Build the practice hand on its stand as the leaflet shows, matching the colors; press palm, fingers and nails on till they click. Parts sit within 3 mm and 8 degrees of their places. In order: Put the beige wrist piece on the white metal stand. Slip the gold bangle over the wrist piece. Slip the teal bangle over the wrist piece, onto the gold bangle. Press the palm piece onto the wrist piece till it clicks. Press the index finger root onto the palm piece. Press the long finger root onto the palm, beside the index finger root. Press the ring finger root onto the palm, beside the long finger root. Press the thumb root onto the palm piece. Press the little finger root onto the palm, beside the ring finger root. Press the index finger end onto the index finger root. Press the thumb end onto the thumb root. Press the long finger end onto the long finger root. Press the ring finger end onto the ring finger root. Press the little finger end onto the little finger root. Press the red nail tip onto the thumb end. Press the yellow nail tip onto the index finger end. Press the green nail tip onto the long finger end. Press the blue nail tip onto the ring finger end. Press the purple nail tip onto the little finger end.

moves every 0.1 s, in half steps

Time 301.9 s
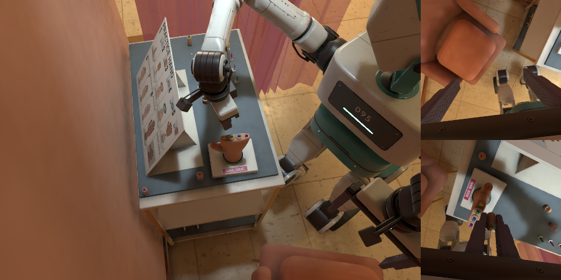C563 R514695357516598507460500592017e522632425 L580671277500600500441500581128e652619267

R495510465498506501500
R498508486
hold
hold
hold
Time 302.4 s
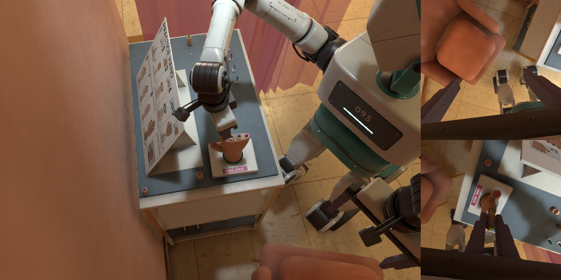C563 R513696352516599506462500593017e522632421 L580671277500600500441500581128e653619267

hold
R499510503502500499500
R499518503
R498520501
R500520500
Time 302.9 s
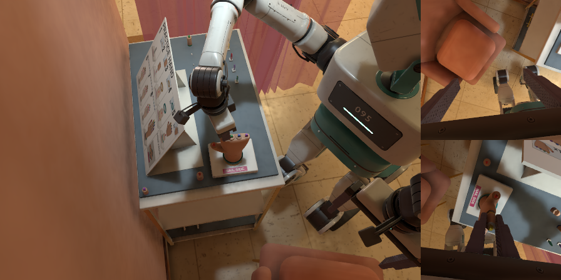C563 R513700353516598507462500593017e521633420 L580671277500600500441500581128e653619267

R500520500
R500520500
R500520500
R500522500
R498522501
R498520501
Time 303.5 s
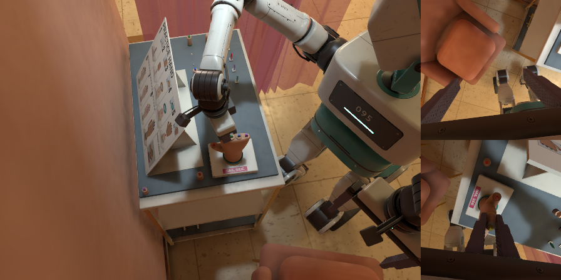C563 R513702352516598507462500593017e521633420 L580671277500600500441500581128e653619267

R498512501
R498504501
R498498501
R498494501
R498492501
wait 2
R498492501500500500511
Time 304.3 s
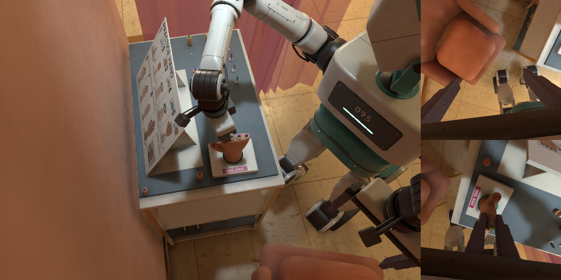C563 R513702352516598507463500593017e521633421 L580671277500600500441500581128e653619267

hold
hold
hold
R500496500
hold
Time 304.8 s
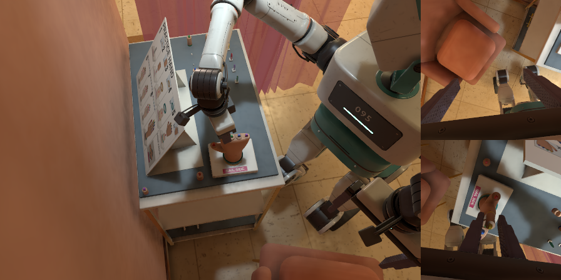C563 R513701353516598507463500593028e521633421 L580671277500600500441500581128e652619267

R500494500
R500482500e500500500
R500462504e503496503
R498446514
R494444531500496500500
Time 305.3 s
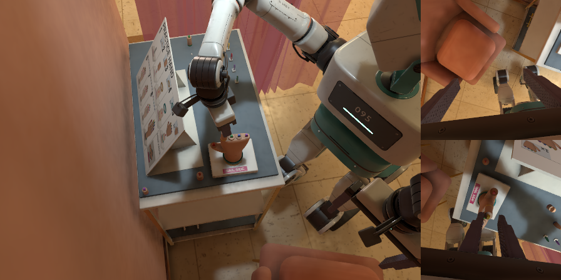C563 R513692355516598507462500593028e523631421 L580671277500600500441500581128e652619267

R489458555498490501500
R486480583496484502500
R484502603496474502500e503532595
R486516613494466501500e502550604
R487526615494464501500e514552605
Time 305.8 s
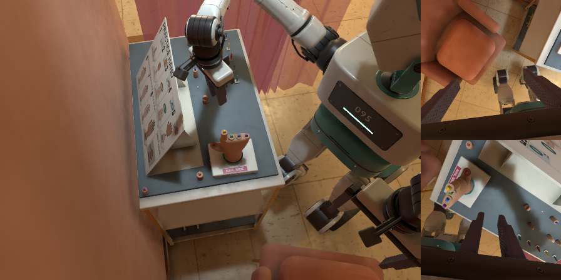C563 R509690380514599505442504581028e524637443 L579671277500600500441500581128e653619267

R488530617495464502507e526550600
R488532617497462503500e536550596
R488534617497462503500e541554589
R487534615496462502500e543566582
R488528597496466502500e531572561
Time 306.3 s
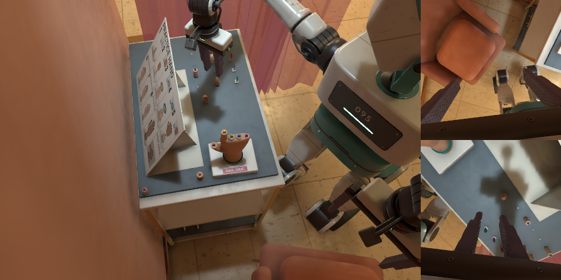C563 R506699412509600503417506556035e534654470 L580671277500600500441500581128e652619267

R492518567499478503500e518556536
R494512546503486501500e513530520
R493510538503486501500e516514517
R493512538501486502500e521508517
R495512539501488502500e527504521
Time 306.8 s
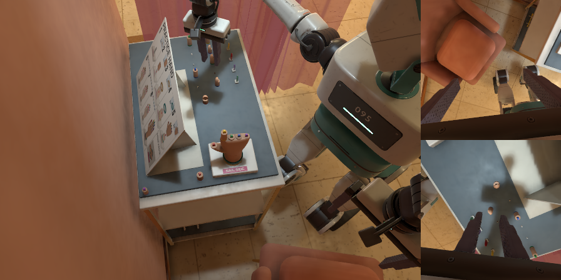C563 R504703424507600503410506543035e539664477 L580671277500600500441500581128e653619267

R492512547499486503500e544482526
R489516559498480501500e565452528
R487522569498478501500e571440523
R482524578499476503500e566448517
R474528595498468505500e557474516
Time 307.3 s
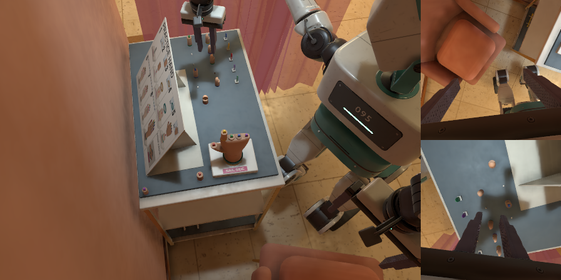C563 R500708443505600502403505523035e555654484 L580671277500600500441500581128e653619267

R467534604498464505500e544496516
R462538606497462503500e529504511
R457540606498462505500
R453544602500466504500
R452546593502474504500
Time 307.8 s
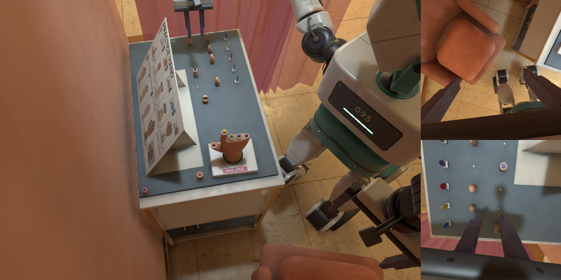C563 R488719472501600499401501490035e562655487 L580671277500600500441500581128e653620267

R456548578502482504500
R464544557501490502500
R475534533
R487522515
R495510504
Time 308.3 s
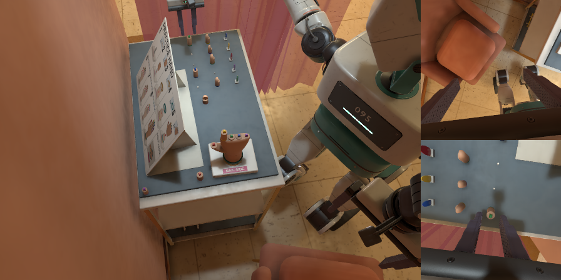C563 R481729483500600499401500483035e556659486 L580671277500600500441500581128e653619267

R498502501
hold
hold
R500514500
R500530500
R499550498
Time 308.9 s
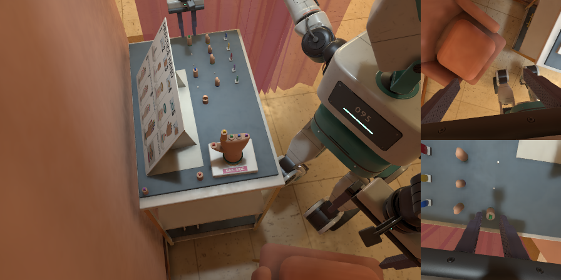C563 R481732483500600500401500483035e556659486 L580671277500600500441500581128e652619267

R499560498
R500550500
R500532500501500502472
R500514500
R500504500
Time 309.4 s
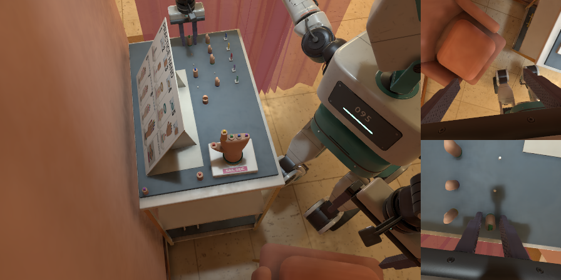C563 R481743483500600500401500483034e555661486 L580671277500600500441500581128e652619267

hold
hold
hold
R500498500
R500488500
R502478495
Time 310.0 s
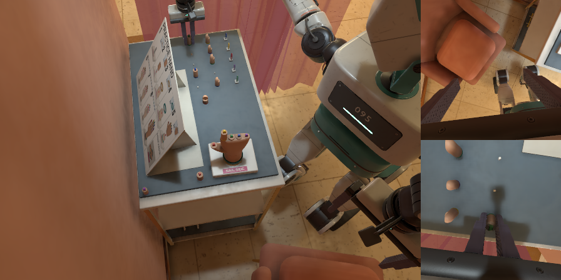C563 R481741483499600500401499483017e555660486 L580671277500600500441500581128e652619267

R509476481
R515476465e513496505
R526472445499506498500
R533468426499514498500
R539462411499526498500
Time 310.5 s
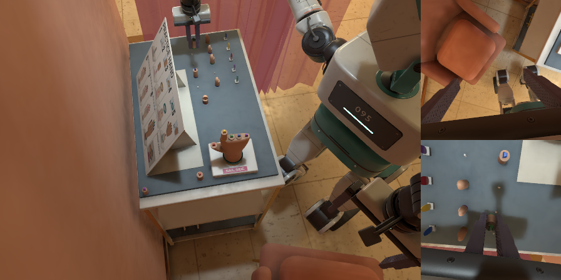C563 R488733468500600501400500491017e560657487 L580671277500600500441500581128e652619267

R542456401497536499500
R543454398497542499500
R541454399499544498500
R539452400499546498500e482502495
R538452398497546499500e473510492
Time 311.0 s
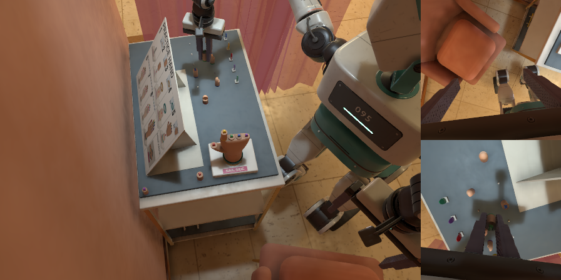C563 R499720441499600501405499532017e560654486 L580671277500600500441500581128e652619267

R536450399497546499500
R535452401497544499500
R527462423497534499500
R518472442499526498500
R513476450499522498500
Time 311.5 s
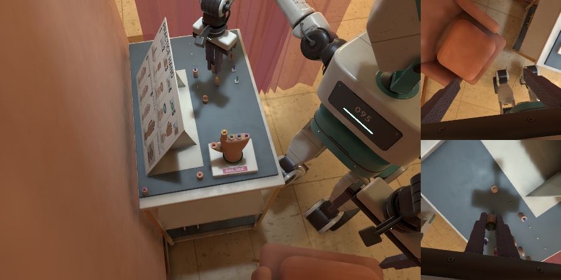C563 R507709419500600501421499561017e547660481 L580671277500600500441500581128e652619267

R515478454497520499500e461508476
R517474449497524499500e491438475
R518468437500528500500e504394465
R518464427498530501500
R518460416496536502500
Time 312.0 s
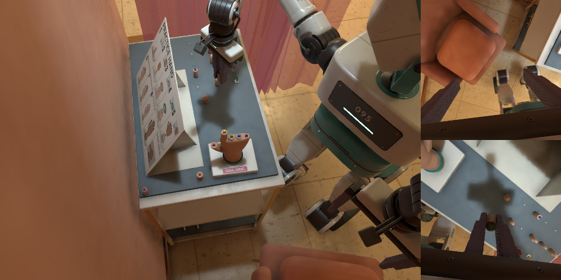C563 R511701403500600502440499580017e543643472 L580671277500600500441500581128e652619267

R520454402496542500500
R522452392497544499500
R519456389498546501500e497426405
R514462387496544502500e474462411
R510468384496538500500e459488411
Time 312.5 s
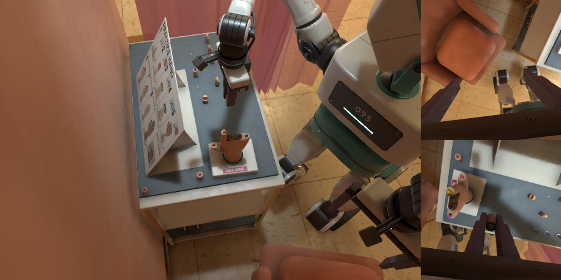C563 R517690373500600502477498597017e541621446 L580671277500600500441500581128e653619267

R507478392496528500500e454502415
R506490404496516502500e455512423
R502498429e462518443
R499504457498502501500e472520466
R497504479e485512485
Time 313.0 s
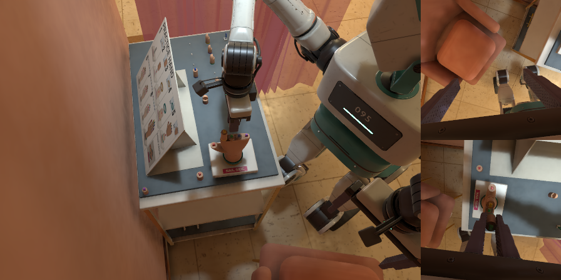C563 R518689353500600501487499599017e530624427 L580671277500600500441500581128e653619267

hold
hold
hold
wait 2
R500512500e492508501
R502524499e485518505
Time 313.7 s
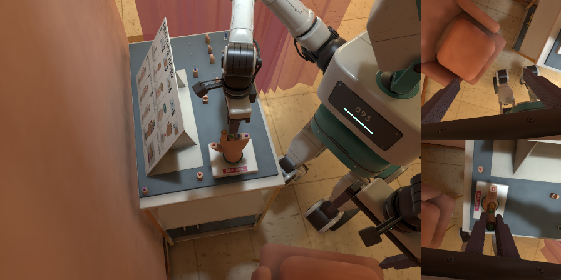C563 R518690353500600500487500599017e528625427 L580671277500600500441500581128e653619267

R500536500499500498500e478526505
R500544500e481524506
R500538500
R500528500498500501500
R499522498
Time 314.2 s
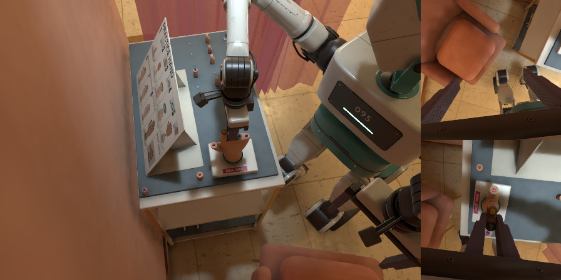C563 R518700353500600499487501599017e525630428 L580671277500600500441500581128e653619267

R500522500
R500522500
R500522500
R500524500
R500520500
R500514500
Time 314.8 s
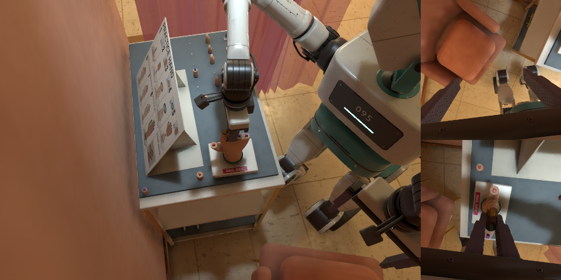C563 R518702353500600499488501599017e524630428 L580671277500600500441500581128e653619267

R500504500
R500498500
R500494500
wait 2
R500494500500500500511
hold
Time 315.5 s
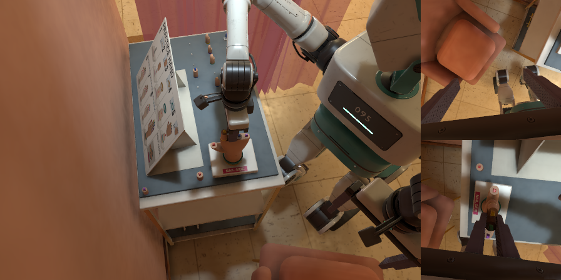C563 R518702353500600500487501599017e524630428 L579671277500600500441500581128e653619267

hold
hold
R500498500
hold
R500494500
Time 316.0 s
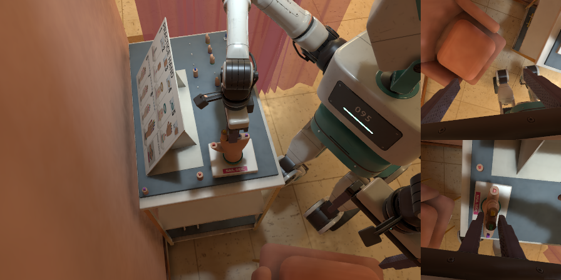C563 R518701353500600499487501599028e525630428 L580671277500600500441500581128e653619267

R500482500
R503460503e505494502
R505436507500504500500e511488506
R507440525500510500500
R512468552502518499500
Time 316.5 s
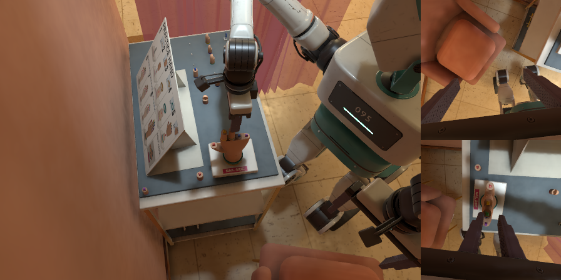C563 R519688357500600499493501600028e527627430 L580671277500600500441500581128e652619267

R512498576502528499500
R506518587500540500500
R501522572500534500500
R500512535502516499500e519496529
R499504507e530466500
